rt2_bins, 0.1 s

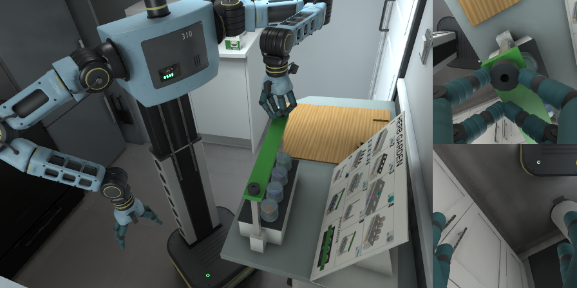R 212 -320 -6, 0 0 -100, 0 100 0, 112, tips 19 -66 131, 19 66 131, -19 66 131, -19 -66 131. L 337 175 253, 0 0 -100, 99 11 0, 22, tips 19 19 129, 19 -19 130, -19 -5 126, -19 4 126. Base. Camera 874 -361 761, -68 39 -62, 58 80 -14

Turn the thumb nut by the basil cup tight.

0 128 128 128 128 128 128 0 128 128 128 128 128 128 128 128 128 128 128 128 125 130 128 128 128 85 240 128 128 128 128 128 128 128 128 128 128 128 128 128 128 128
